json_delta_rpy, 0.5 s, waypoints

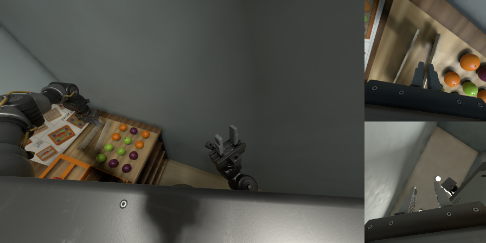R 286 -109 482, 18 30 94, -56 82 -15, 40. L 527 590 104, -1 0 -100, 6 -100 0, 10. Base. Camera 121 4 782, 56 3 -83, 5 -100 0

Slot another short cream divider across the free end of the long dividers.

{"right": {"position": {"x": 0.0, "y": -0.1, "z": 0.0}}, "left": {"position": {"x": -33.1, "y": -18.9, "z": -23.0}, "rotation": {"roll": 0.0, "pitch": 0.0, "yaw": -0.3}}, "base": {"forward": -0.1, "left": 0.0, "turn_left": 0.0}}
